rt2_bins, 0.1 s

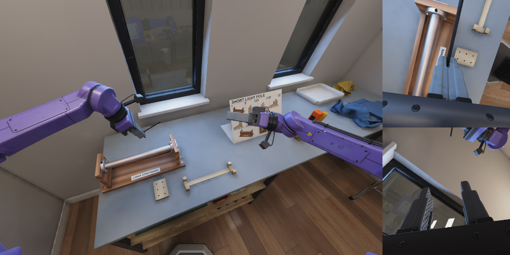R 534 -148 419, 27 96 -6, -71 24 66, 44. L 512 207 343, 17 -30 -94, -90 -44 -3, 3. Base. Head 0 45. Camera 131 0 760, 71 0 -71, 0 -100 0

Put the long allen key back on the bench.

0 128 128 129 128 128 128 136 130 110 137 121 125 129 255 128 128 128 128 128
